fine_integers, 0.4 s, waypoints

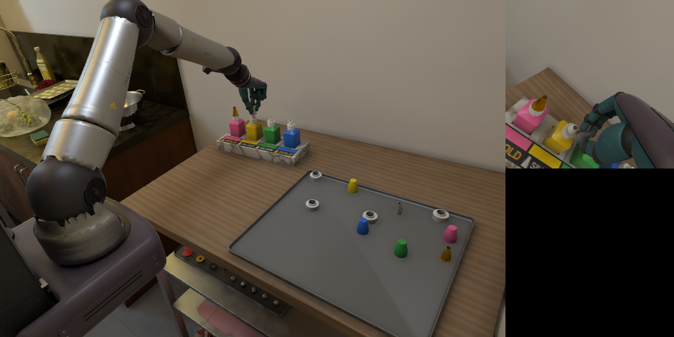R 754 188 159, 6 1 -100, 99 15 6, 8, tips 14 36 125, 24 59 125, 7 59 126, -10 43 56, -22 42 51. Base. Camera -98 -552 627, 63 57 -53, 62 -78 -11
75441,18793,15901,20240,23553,708,821,1438,3579,12468,2375,5915,12527,660,5884,12554,-981,4308,5636,-2178,4187,5123,0,0,0

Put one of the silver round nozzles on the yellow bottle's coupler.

77031,20595,15633,20224,23492,752,0,1472,4409,12247,2306,5596,12437,565,5287,12264,-1003,4251,5618,-2143,4188,5113,-15,-21,0
